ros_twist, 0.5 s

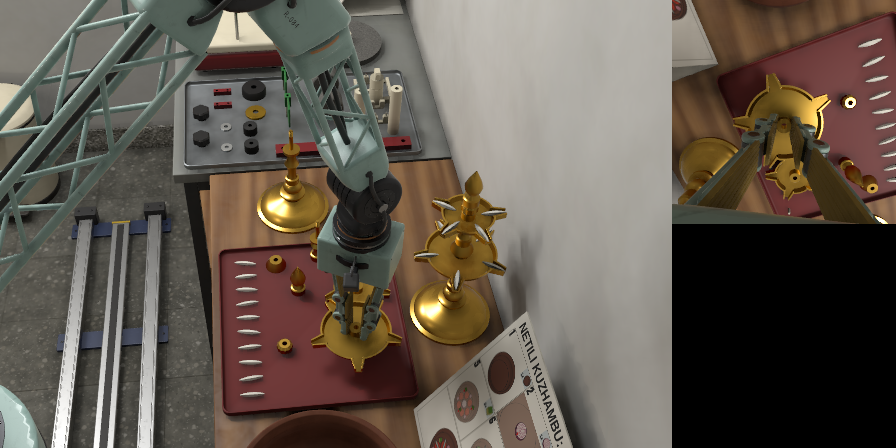R 297 -613 83, 0 0 -100, 45 89 0, 22. Camera -563 -461 1283, 67 -9 -74, -11 -99 2

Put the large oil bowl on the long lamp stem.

twist: {linear: {x: 0.145, y: 0.034, z: 0.172}, angular: {x: 0.00, y: 0.00, z: 0.03}}
gripper: {position: 0.016}
